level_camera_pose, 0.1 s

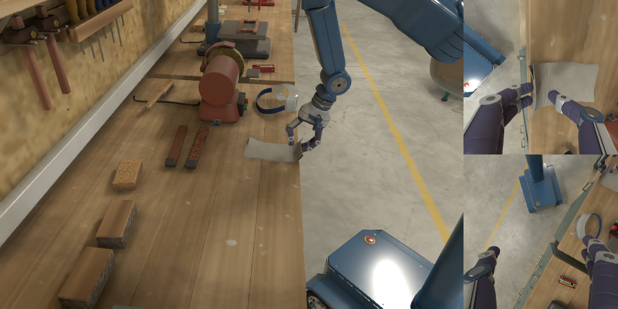R 395 261 1325, 16 97 -20, -91 6 -41, 126, tips 0 -75 146, 12 74 147, -12 74 147. L 211 599 875, -31 95 5, -94 -31 14, 23, tips 0 20 145, 12 -20 146, -12 -20 146. Camera 1491, 0 59 81, 100 0 0
R599565581516597480409506459126t500500500i500500500m500500500 L553650469469595505406469514023t500500500i500500500m500500500

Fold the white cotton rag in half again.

L553651469473596504405473515016t500496501i500504501m500504501
